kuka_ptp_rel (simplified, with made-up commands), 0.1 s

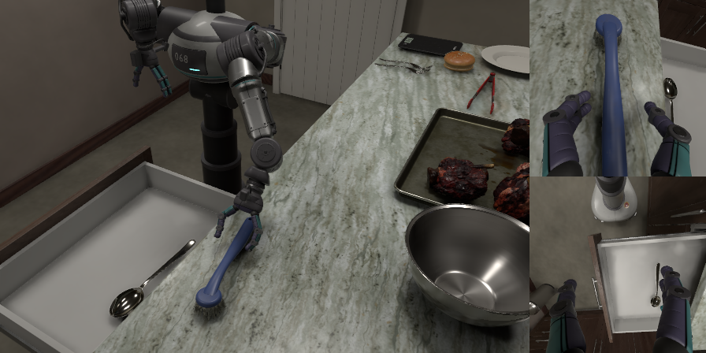R joints 148 0 52 97 -27 -65 -30, 276 11 172, 0 0 -100, 0 100 0, 83, tips 0 -50 96, 8 49 97, -8 49 97. L joints 111 12 -34 72 108 -37 -9, 493 380 37, 73 1 -68, 9 -99 9, 56, tips 0 34 96, 8 -33 97, -8 -33 97. Torso joints 359. Camera 990 727 632, -70 -40 -60, -50 87 0

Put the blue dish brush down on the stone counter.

L: PTP_REL {A1 3.32, A2 -0.93, A3 -0.79, A4 4.09, A5 -0.23, A6 -0.72, A7 -1.15}
L: GRIP(63.2)
